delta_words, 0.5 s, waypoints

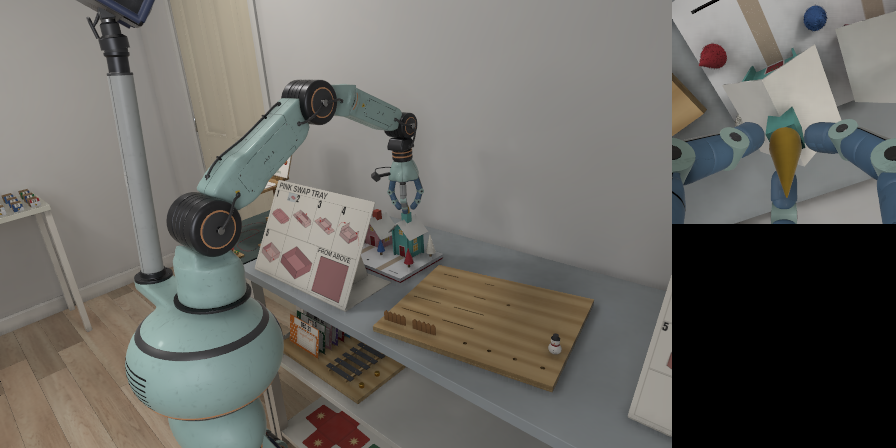R 160 525 1378, 2 100 2, 21 -2 98, 30, tips 0 -23 147, 20 12 146, -20 11 147. Base. Camera 701, -4 38 93, 99 10 0

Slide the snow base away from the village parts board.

R up 47 near 1 tipnear 1 ccw 5 tipleft 1 open 18t500490500i508504500m492505500 B500500500
